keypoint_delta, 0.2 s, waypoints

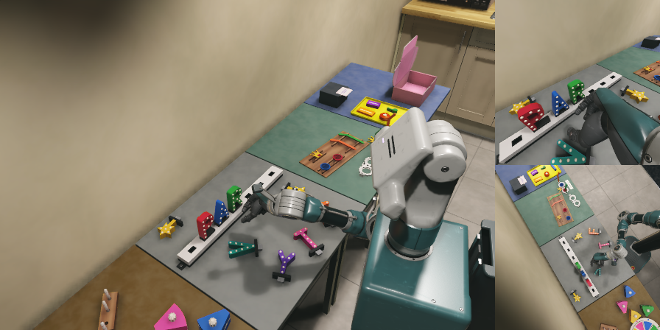R -43 922 857, -64 77 -1, 2 3 100, 16, tips 15 25 124, 15 69 125, 7 43 75, -10 41 66, -21 39 60. Base. Camera 1045, -2 64 77, 100 4 0

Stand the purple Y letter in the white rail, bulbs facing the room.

R511502504535512454513513450t500500500i500500499m500500500r500500500l500500499 B500500500
